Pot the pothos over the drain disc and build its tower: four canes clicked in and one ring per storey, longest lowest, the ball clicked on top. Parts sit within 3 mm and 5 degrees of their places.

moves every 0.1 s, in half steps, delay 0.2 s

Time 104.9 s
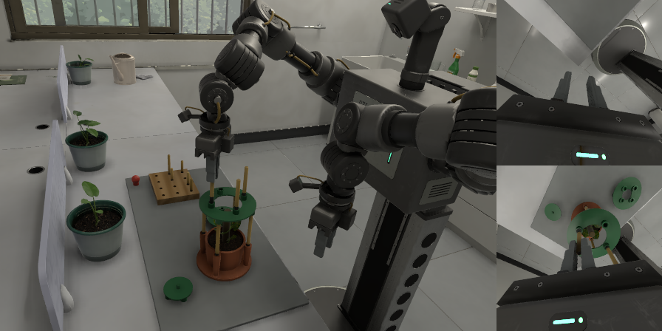C530 R488618438500600500529500596009e509535497 L552633399500600500560500580030e580539350

R502522500
R500520500
R498510500
R498498500
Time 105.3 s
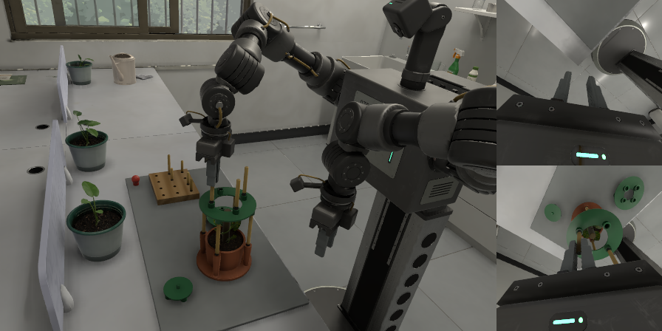C530 R488620438499600499530501595009e508537497 L552633400500600500560500580030e580539350

R500496500
hold
R502494502
R500496502
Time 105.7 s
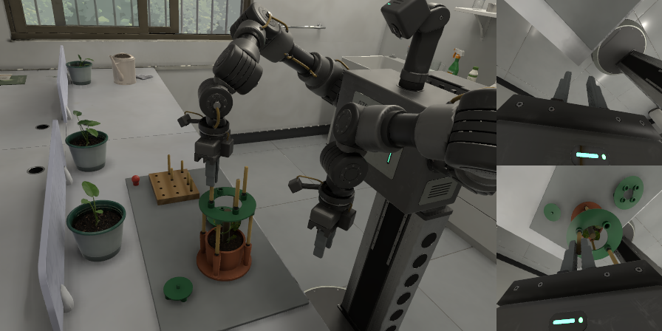C530 R488620438500600500530500596009e508537497 L552633399500600500560500580030e580539350

hold
hold
hold
R500504500
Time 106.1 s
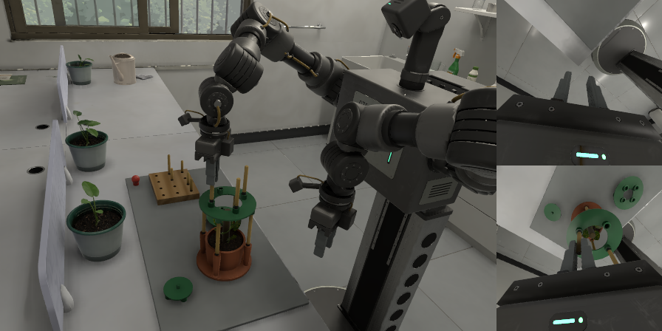C530 R488619438500600500530500596009e508537497 L552633399500600500560500580030e580539350

R500508500500500500513
hold
R500504502
hold
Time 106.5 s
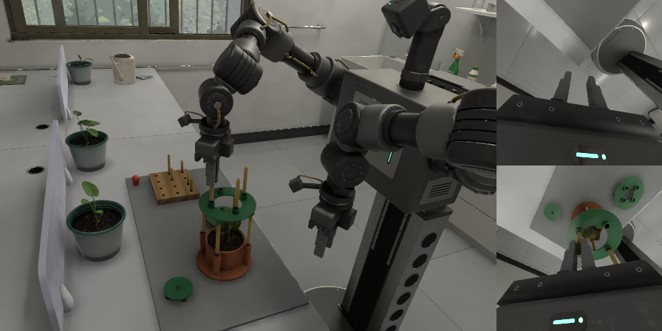C530 R488620438500600499530500596009e508537497 L552633399500600500560500580030e580539350

hold
R502500500
hold
hold
hold
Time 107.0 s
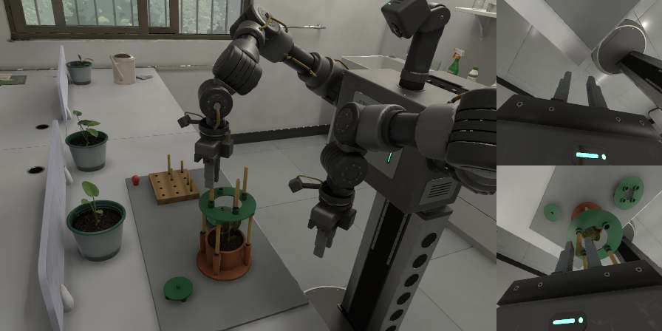C530 R487620439500600500530500596022e507538497 L552633399500600500560500580030e580539350

R500482500
R500464500
R500448502
R497446510500500500504
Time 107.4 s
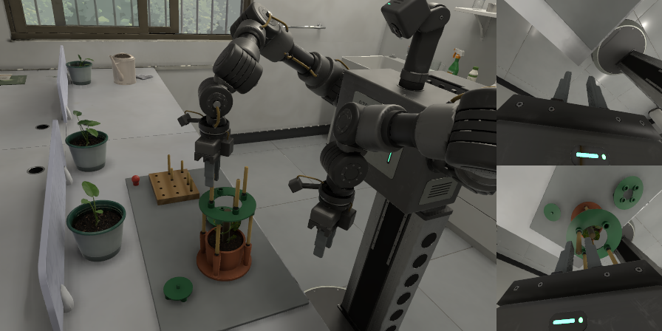C530 R487618439500600500530500596022e508537497 L552633399500600500560500580030e580539350

R485466537e504470530
R469494568
R457516595
R450526611
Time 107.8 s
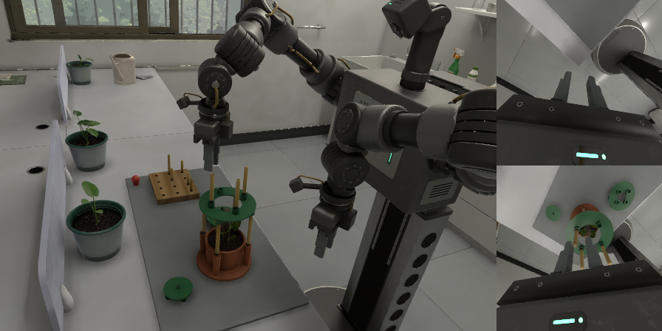C530 R486610443500600500529500596026e510531500 L552633399500600500560500580030e580539350

R452532615
R452536613
R452536613e478516589
R452538613e484516585
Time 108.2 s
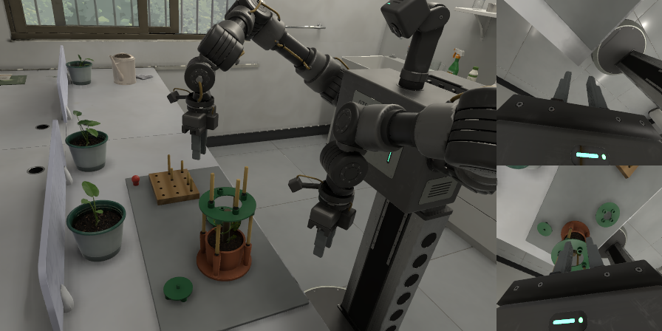C530 R476616466500600499530501596026e503532519 L552633399500600500560500580030e580539350

R452540613
R452540613
R450542611e486538579
R452542609e489542575
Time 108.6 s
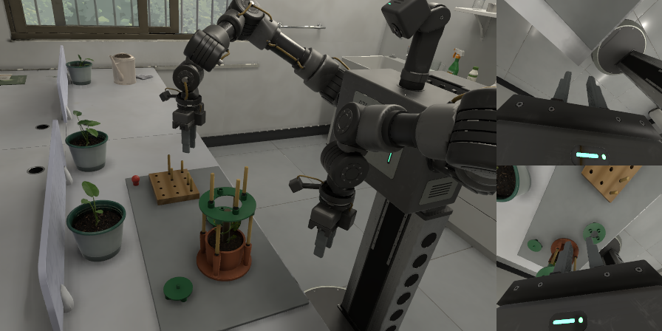C530 R465624489500600499529501596026e499536538 L552633399500600500560500580030e580539350

R452546611
R452546611e493544566
R454548607e494550560
R454550607e496546552
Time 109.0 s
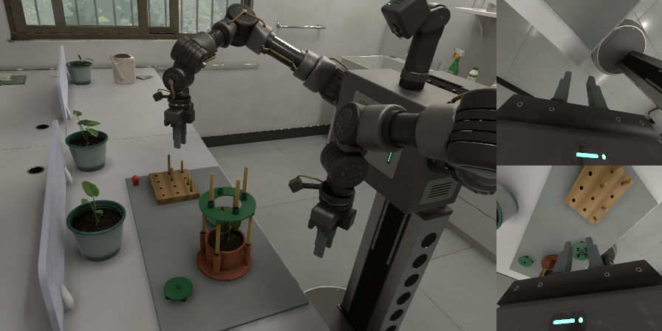C530 R455633512501600499529500596026e496544554 L552633399500600500560500580030e580539350

R452554607e497552546
R455556603e497550538
R459560593e494556528
R464562578e493554518
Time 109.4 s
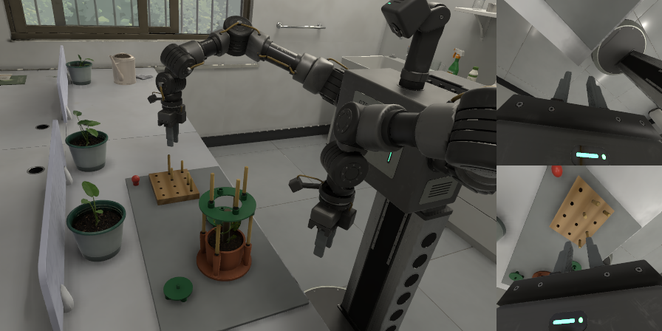C530 R445644535501600499529500596026e495554565 L552633399500600500560500580030e580539350

R479554549e493546510
R490544521e495538508
R498528504e498528506
R500516500e498518502
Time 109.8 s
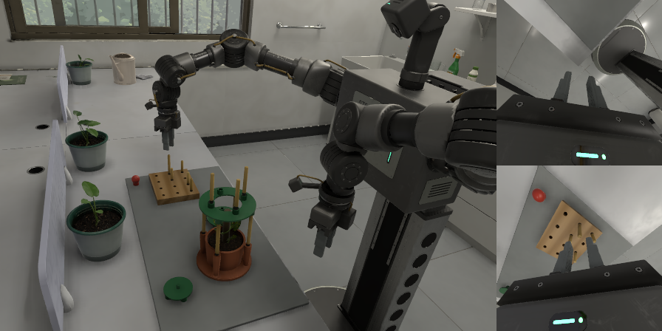C530 R439656549501600499529500596026e494565569 L552633400500600500560500580030e580539350

R500506498e500508502
hold
hold
hold
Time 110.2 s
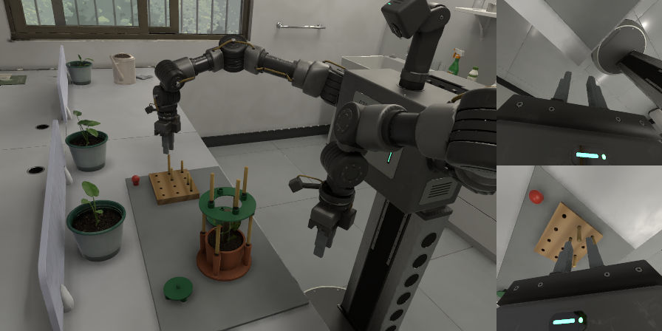C530 R439659549500600500529500596026e493570570 L552633399500600500560500580030e580539350

R502510498
R502522500
R500536500
R498542500
R500540498
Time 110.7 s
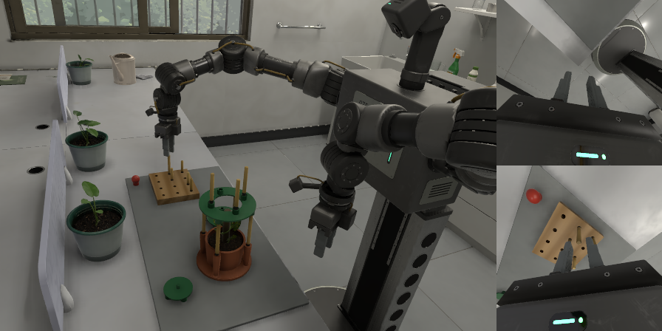C530 R439662549500600500530500596026e493571570 L552633399500600500560500580030e580539350

R500528498500500502500
R502516498
hold
hold
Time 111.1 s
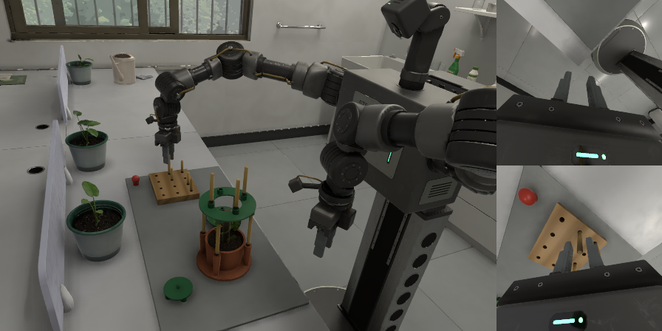C530 R439670549500600500530500596026e492576569 L552633399500600500560500580030e580539350

R500500500500500500474
hold
hold
hold
hold
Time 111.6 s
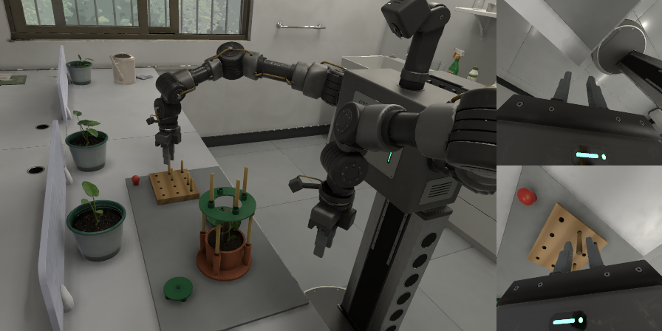C530 R439670549500600500530500596021e492576569 L552633399500600500560500580030e580539350

hold
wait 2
R500478500
R500454498
R507420486
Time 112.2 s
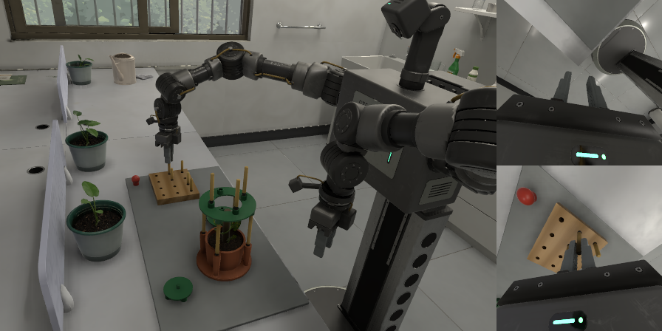C530 R439670549500600500530500596009e492576569 L552633399500600500560500580030e580539350

R518396471
R530388448
R543396427e511426487
R550410411e510426475
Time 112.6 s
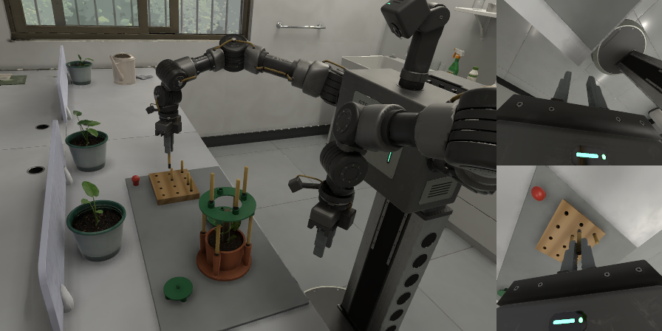C530 R441656546499600500529501596009e494568571 L552633399500600500560500580030e580539350

R555418402e509428463
R559428396e507436456
R562436392e508436446
R562442390e508440438
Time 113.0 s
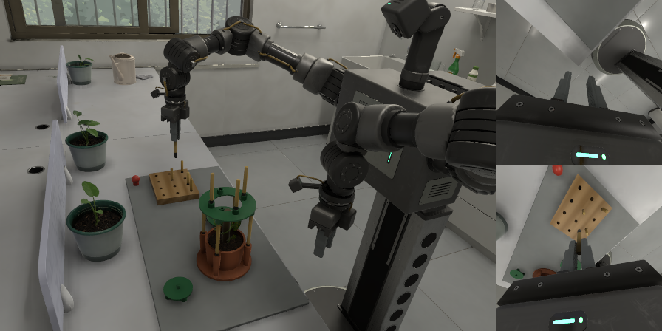C530 R450636529499600500530500596009e497553567 L552633399500600500560500580030e580539351

R564446388e507450434
R564450386e511446427
R564456384e514448421
R564460386e514460419
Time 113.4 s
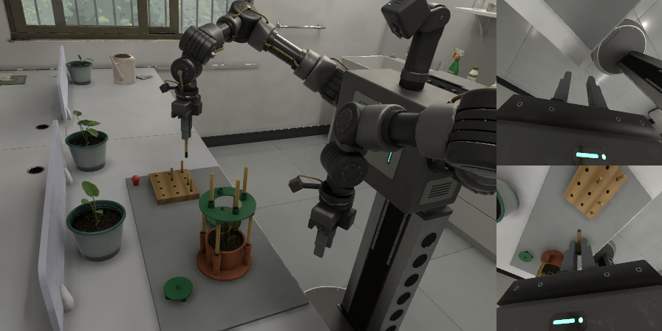C530 R463623506499600500530500596009e498541555 L552633399500600500560500580030e580539351

R566462386
R566464384
R564470384e527466404
R562478390e533468404
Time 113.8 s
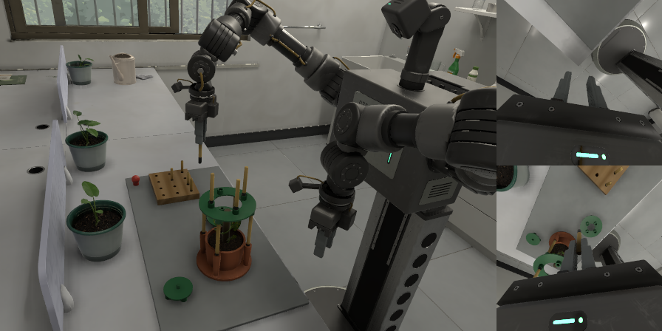C530 R477615482499600500530500596009e501532538 L552633399500600500560500580030e580539351

R557484400e528482414
R541502429
R521518463
R505522488
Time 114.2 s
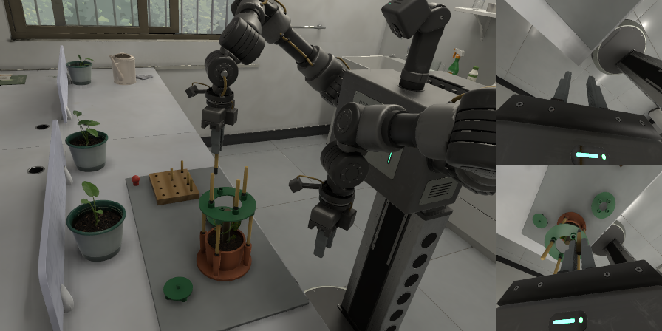C530 R490609459499600500530500596009e507526519 L552633399500600500560500580030e580539351

R500516500
R500508502
R500502500
hold
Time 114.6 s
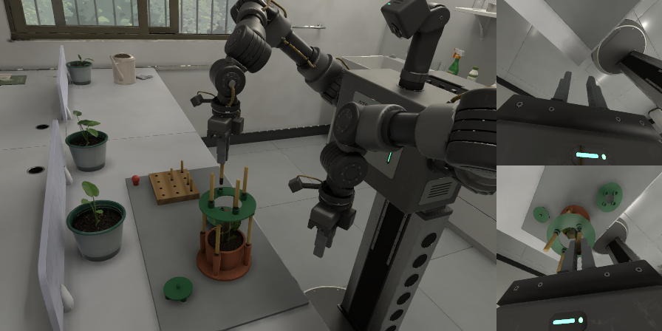C530 R493613454500600500530500596009e507528514 L552633399500600500560500580030e580539351

hold
hold
hold
hold
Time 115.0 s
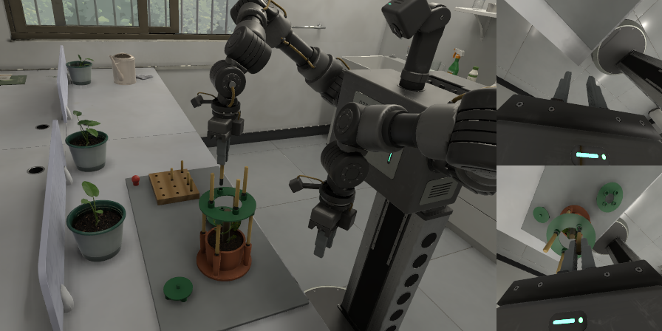C530 R493613454500600500530500596009e506529515 L552633399500600500560500580030e580539350

R500510500
R500522500
R500532500
R500536500
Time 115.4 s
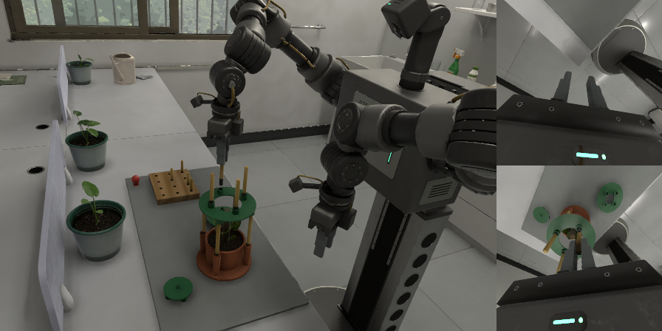C530 R493614454499600500530501596009e506529514 L552633399500600500560500580030e580539350

R500532500
R500526500
R500522500
R500520500
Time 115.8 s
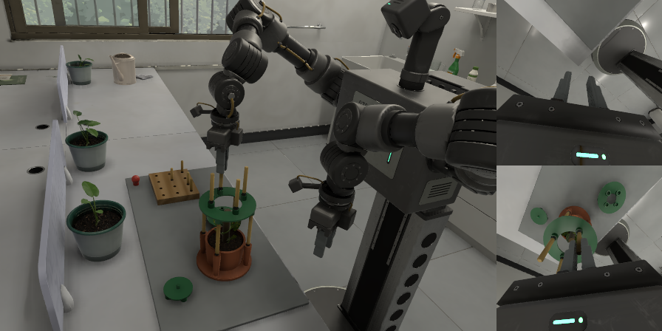C530 R492620454500600500530500596009e504533514 L552633399500600500560500580030e580539350

R498508500
R498498500
R500496500
R500494500
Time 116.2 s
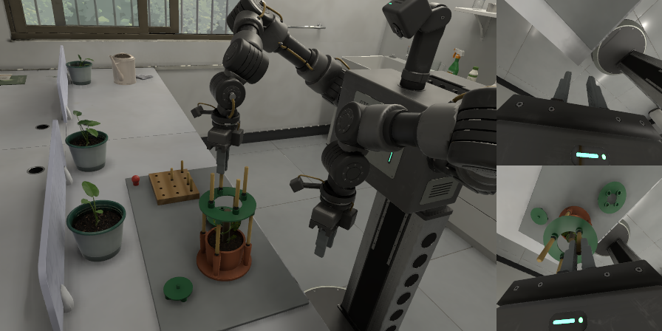C530 R493620454499600500530501595009e504533514 L552633399500600500560500580030e580539350

hold
hold
hold
R500504500
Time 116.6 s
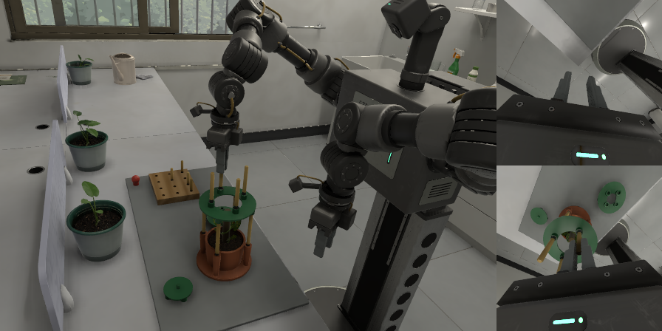C530 R493620454500600500530500596009e504533514 L552633399500600500560500580030e580539350

R500508502500500500513
hold
R500504500
hold
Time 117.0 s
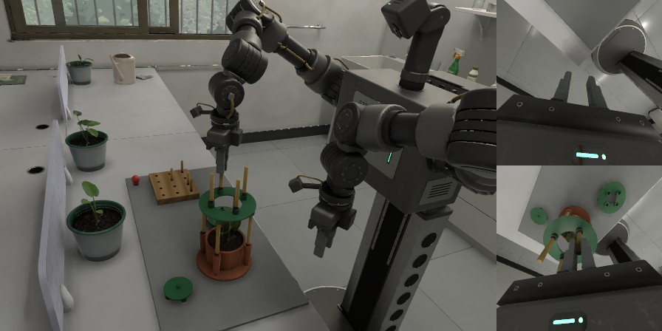C530 R492620454500600500530500596011e504533514 L552633399500600500560500580030e580539350

hold
hold
R502480500
R500460502
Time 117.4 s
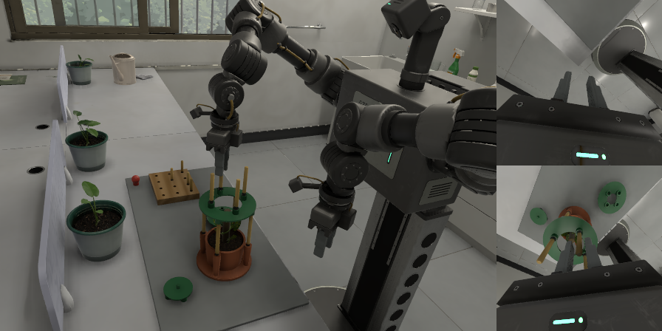C530 R492621454500600500530500596022e503533514 L552633399500600500560500580030e580539350

R498446504
R495448510500498500540e521466510
R483474537500494500540e508476531
R471510568500488500540
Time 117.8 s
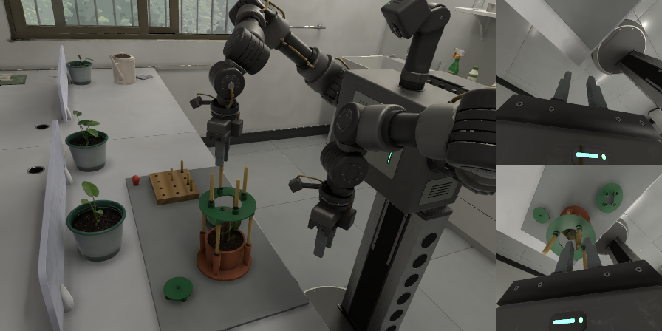C530 R492613455500600500529500596022e506530515 L552633399500600500560500580030e580539350

R470550590500482500540
R475576596500476500540
R488594591500470500540
R498602578500468500500
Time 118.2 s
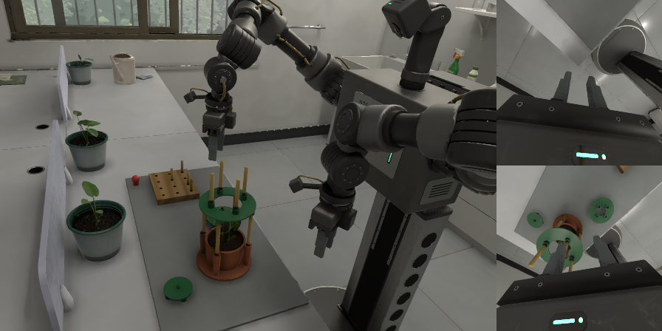C530 R487617469499600500519500598059e504529525 L552633399500600500560500580030e580539350

R507612567502468500500e469558544
R514616555500468500500e468572534
R521624544500468500500e462592527
R526626532500470500500e465594514
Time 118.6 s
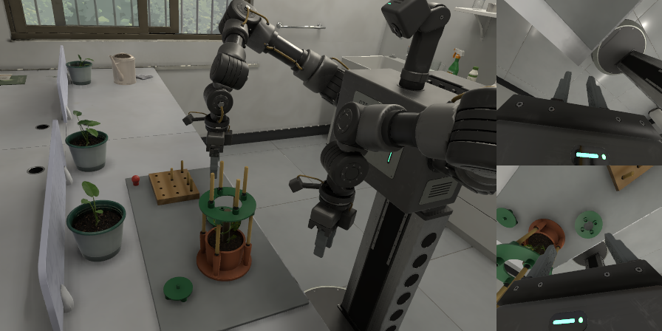C530 R487639485500600500497500600092e497540539 L552633399500600500560500580030e580539350

R531618520500476500500e474580494
R533608512500480500500e478586492
R526582504500488500500e482580501
R514556501500494500500e490560497
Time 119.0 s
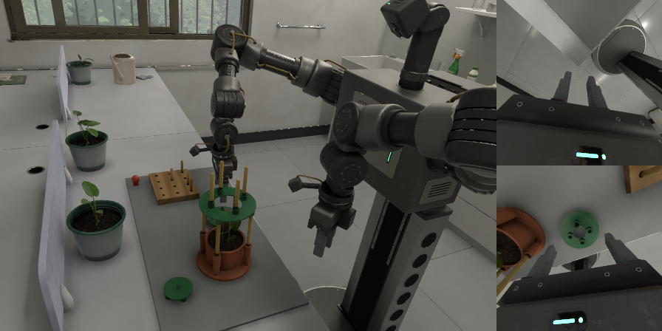C530 R492665491500600500477500597092e490558541 L552633399500600500560500580030e580539350

R506534500
R502520500
hold
hold
